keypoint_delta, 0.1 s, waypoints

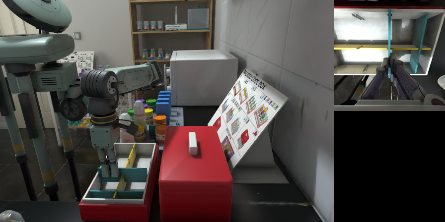R -167 378 548, 0 100 0, -6 0 -100, 3. Base. Camera 451, -1 35 94, 100 3 0

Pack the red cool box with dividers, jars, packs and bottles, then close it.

R500516500500499496501499505 B500500500
